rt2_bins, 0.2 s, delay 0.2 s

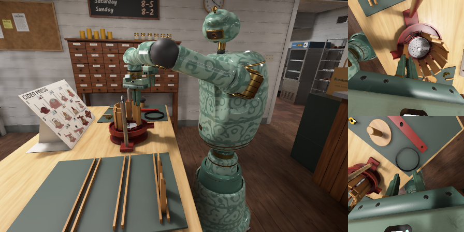R 420 -309 230, 0 1 -100, -59 -81 -1, 34. L 492 8 201, 0 0 -100, 88 -47 0, 6. Base. Camera 417 832 442, -13 -93 -36, -99 13 2

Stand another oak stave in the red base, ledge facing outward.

0 128 128 128 128 128 128 176 129 128 124 128 128 128 255 128 128 128
